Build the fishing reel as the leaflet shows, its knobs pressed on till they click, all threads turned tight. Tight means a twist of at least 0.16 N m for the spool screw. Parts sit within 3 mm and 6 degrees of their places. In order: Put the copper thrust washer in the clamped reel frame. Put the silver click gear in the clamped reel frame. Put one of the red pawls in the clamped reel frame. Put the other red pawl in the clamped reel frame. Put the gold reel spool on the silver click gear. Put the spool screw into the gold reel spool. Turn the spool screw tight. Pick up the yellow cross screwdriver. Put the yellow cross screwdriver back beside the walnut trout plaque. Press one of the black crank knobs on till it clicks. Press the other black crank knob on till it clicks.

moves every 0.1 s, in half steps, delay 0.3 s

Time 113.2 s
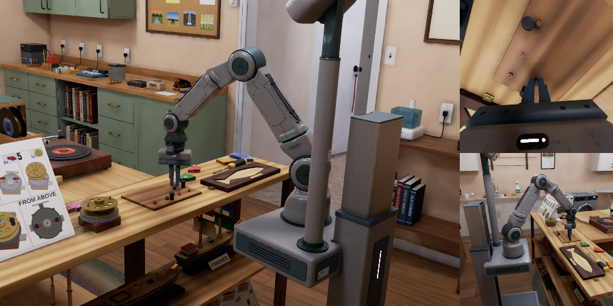C516 R461658683500600500400500503008e518543647

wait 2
R500488500500500500505
R500474500500498500500
R495462492500490500500
R489460483500480498500
R482466472500470498500
R481474466500464500500
R479480466500462500500
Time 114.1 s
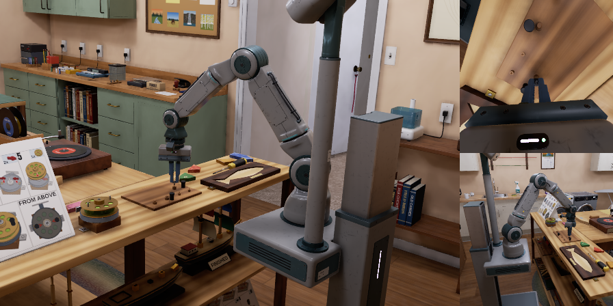C516 R460652682500600500400500498008e521541646

R477482466498460500500
R477486466498460500500
R479490464500460500500
R479492464500462500500
R479494464500462500500
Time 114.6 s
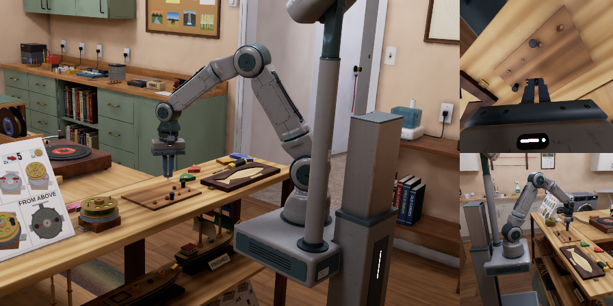C516 R454646673500600500406500465008e522540644

R479494464500460500500
R479494464500460500500
R479494466500460500500
R479496466500462500500
R479494466500462500500
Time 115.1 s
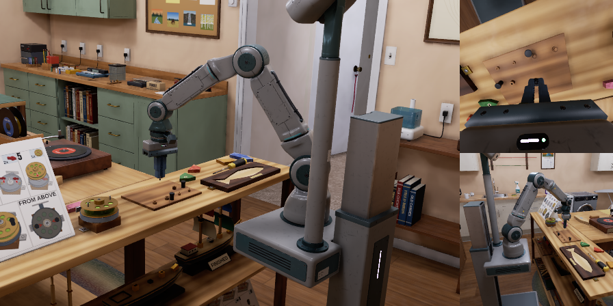C516 R449644664500600500425500434008e521540643

R477494464500460500500
R477494466500460500500
R477494466500462500500
R479494466500462500500
R479494464500460500500
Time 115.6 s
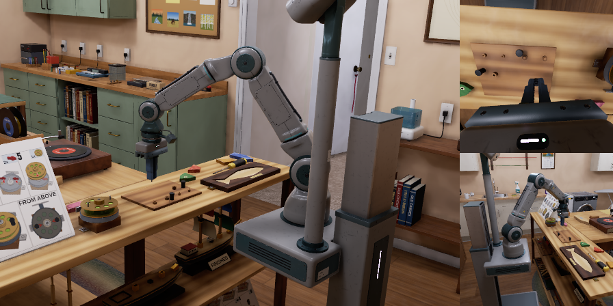C516 R443642655500600500454500411008e518542642

R479496464500460500500
R479494464500462500500
R479494464500462500500
R479494466500460500500
R479496466500460500500
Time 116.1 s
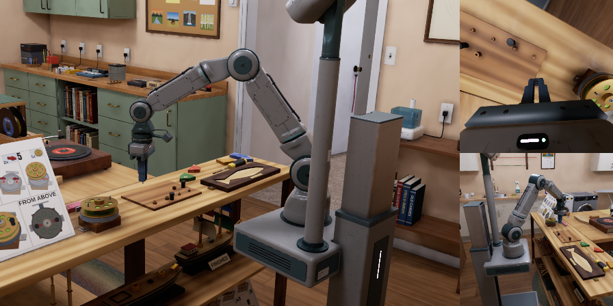C516 R437641646500600500488500401008e515544641

R479494466500462500500
R479494464500462502500
R479494464498460502500
R479494466500460500500
R479494466500460500500
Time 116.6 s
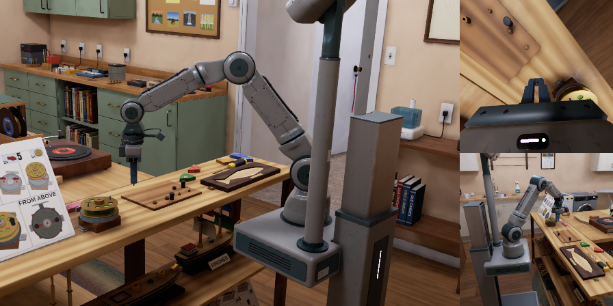C516 R431639636500600500523500403008e511546640

R479496464500462500500
R479494464500462500500
R477494466500460500500
R479496466500460500500
R479496466500462500500
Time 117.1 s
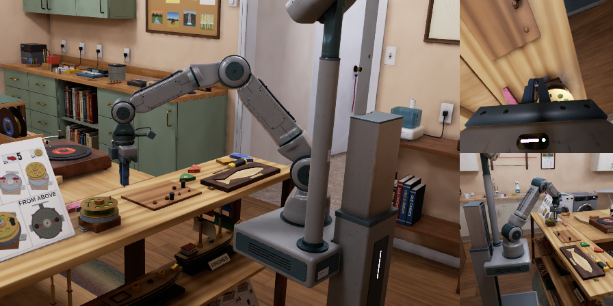C516 R425638627500600500557500418008e507550639

R479494464500462500500
R477494464500460500500
R479494464500460500500
R479494466500462502500
R479494466500462502500
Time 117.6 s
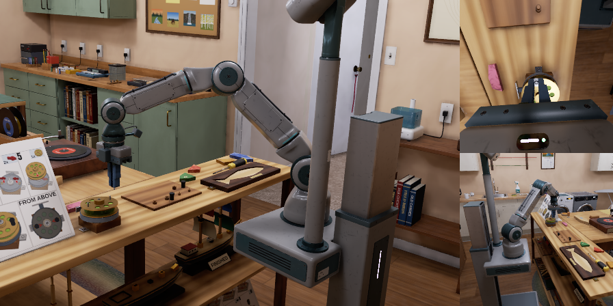C516 R419637618500600500582500443008e501555637

R481496466500462500500
R482498470500464500500
R486508477500474500500
R491516487500484500500
R495514494
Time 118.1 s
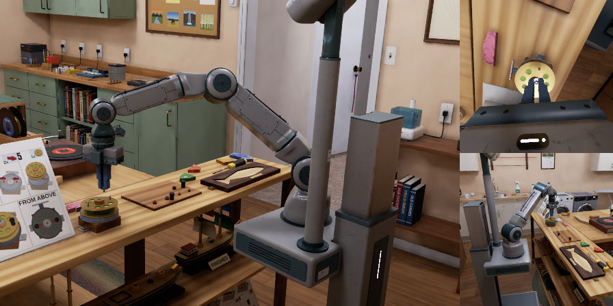C516 R414635609500600500597500475008e496561634

hold
hold
R502500500
hold
R500506502
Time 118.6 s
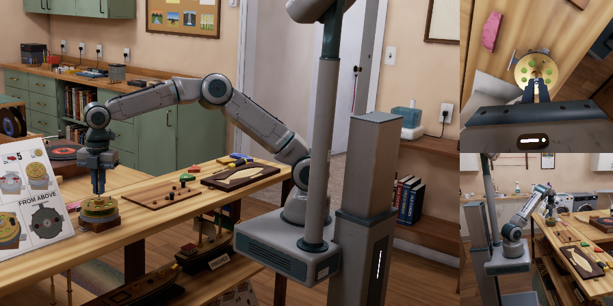C516 R412638606500600500599500485008e494563633

R500510502
R500514502
R500512502
R500510502
R500510500
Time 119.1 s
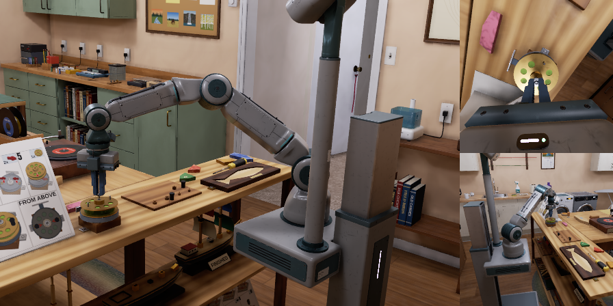C516 R412640607500600500599500485008e494564633

hold
hold
R502502500500542500500
R502502500500586500500
R502502500500606500500
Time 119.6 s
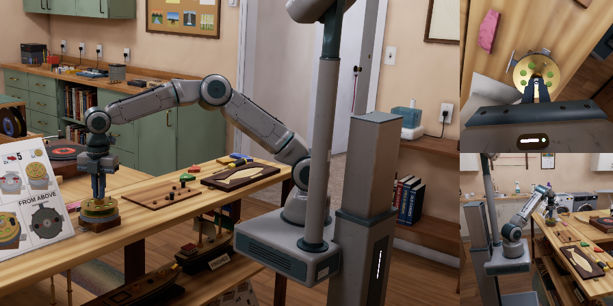C516 R412641607500600500599500485008e493564633

R500502500500608500500
R500502500500608498500
R500502500500608500500
R500502500500608500500
R500502500498608500500
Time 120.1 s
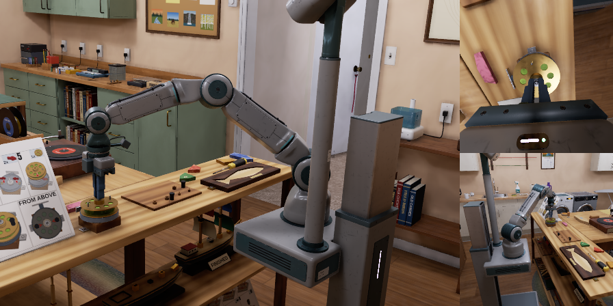C516 R412641607500600500551500414008e494562627

R500502502498608500500
R500500502500608500500
R500500502500608500500
R500500502500608500500
R500500502500608500500
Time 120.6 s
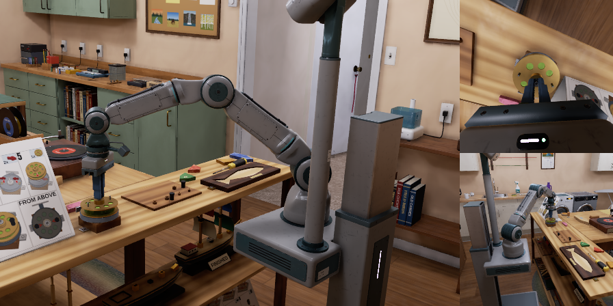C516 R412641606500600500457500410008e496561621

R500500502500608500500
R500500502500608500500
R500500502500608500500
R500500502502608500500
R502500502502608500500
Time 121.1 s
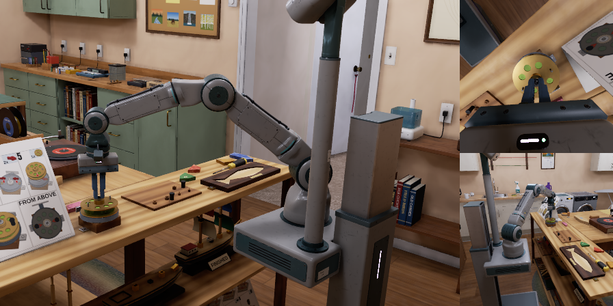C516 R412642606500600499401500486008e496561615

R502500502500608500500
R502500502500606500500
R502500502500590500500
R502500502500570500500
R502500502500540500500
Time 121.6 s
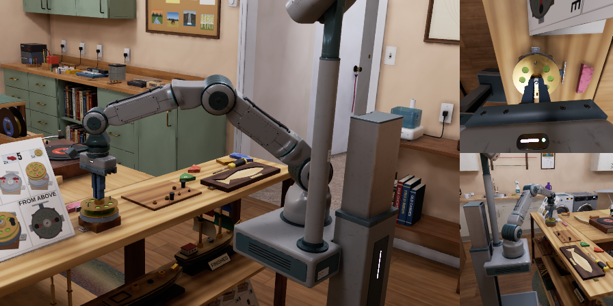C516 R412642606500600500433500574008e497562609

hold
hold
hold
R502500502502500500510
hold
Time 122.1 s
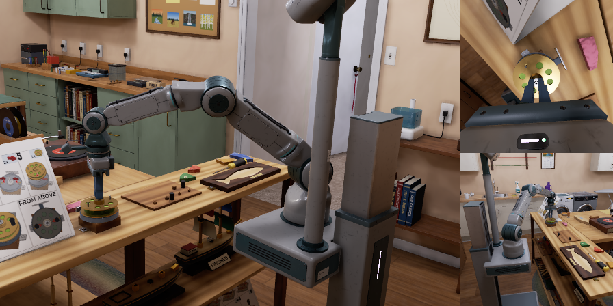C516 R412642607500600500461500592008e497562607

hold
hold
R500500500500474498500
R500498500500432498500
R500498500500400500500
R500498500500390500500
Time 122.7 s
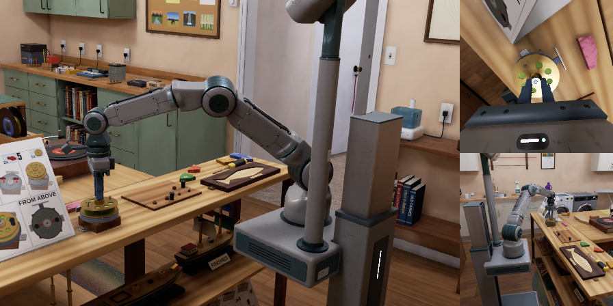C516 R412642607500600500460499592018e497562607

R502498500500388500500
R500498500500388500500
R500496500500388500500
R500498500500388500500
R500500500500388498500
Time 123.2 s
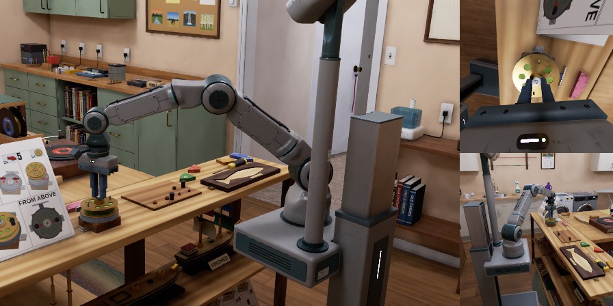C516 R412641607500600500403500524018e497561613

R502500500500388498500
R500500500500388500500
R500500500500390500500
R500500500500390500500
R500500500500388500500
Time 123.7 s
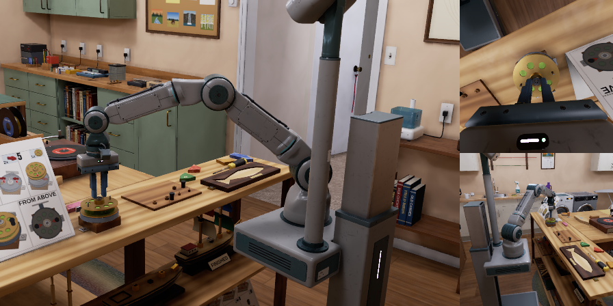C516 R412641607500600500429500430018e496561620

R502500500500388500500
R502500500502388500500
R500500502502388500500
R500500500500388500500
R500500500500390500500
